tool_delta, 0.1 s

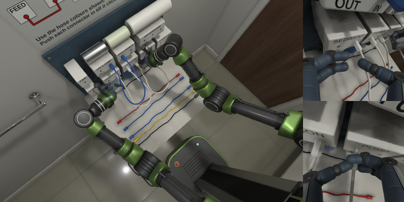R -10 790 481, -32 79 51, 55 -28 79, 0, tips 0 -9 128, 12 -3 126, -12 14 130. L -173 761 312, 10 56 82, 94 -33 11, 15, tips 0 16 129, 12 -16 131, -12 -15 130. Base. Camera 991, 2 96 29, 100 -2 0

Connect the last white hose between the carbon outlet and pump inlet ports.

R506502505498505499500t500513493i500495496m500480487 L500499500500500500499t500500500i500499501m500499501 B500500500
